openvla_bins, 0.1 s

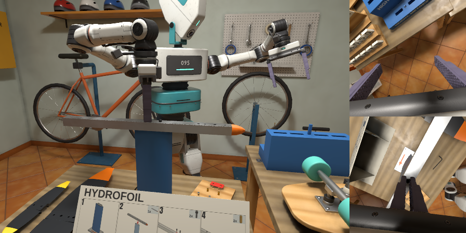R -87 3 679, -1 96 27, -18 -27 95, 9. L 542 -165 994, 22 98 0, -81 18 55, 128. Base. Camera 588, 1 -96 -27

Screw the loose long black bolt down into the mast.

128 128 129 128 129 128 48 128 128 128 128 128 128 255 128 128 128
